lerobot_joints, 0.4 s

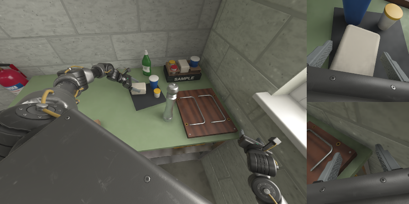R joints 12 33 -42 112 28 -55 -151, 583 -273 122, 87 -5 -48, -5 -100 0, 71. L joints 50 56 -65 50 -41 32 -143, 612 498 71, 52 -55 -65, -73 -69 0, 102. Torso joints 907. Base. Head 32 52. Camera 114 40 712, 52 33 -79, 53 -85 0
{"right_j1.pos": 12.0, "right_j2.pos": 32.9, "right_j3.pos": -41.7, "right_j4.pos": 112.1, "right_j5.pos": 27.8, "right_j6.pos": -55.4, "right_j7.pos": -151.5, "right_grip.pos": 65, "left_j1.pos": 49.5, "left_j2.pos": 55.6, "left_j3.pos": -65.2, "left_j4.pos": 50.3, "left_j5.pos": -41.0, "left_j6.pos": 31.6, "left_j7.pos": -143.3, "left_grip.pos": 93, "t1.pos": 907.3, "forward.pos": 0.0, "left.pos": 0.0, "turn_left.pos": 0.0, "pan.pos": 32.0, "tilt.pos": 51.9}

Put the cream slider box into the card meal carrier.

{"right_j1.pos": 12.0, "right_j2.pos": 32.9, "right_j3.pos": -41.7, "right_j4.pos": 112.1, "right_j5.pos": 27.8, "right_j6.pos": -55.4, "right_j7.pos": -151.5, "right_grip.pos": 65, "left_j1.pos": 49.6, "left_j2.pos": 54.7, "left_j3.pos": -65.7, "left_j4.pos": 49.0, "left_j5.pos": -40.6, "left_j6.pos": 31.8, "left_j7.pos": -143.6, "left_grip.pos": 93, "t1.pos": 907.3, "forward.pos": 0.3, "left.pos": 0.0, "turn_left.pos": 0.0, "pan.pos": 31.9, "tilt.pos": 51.9}
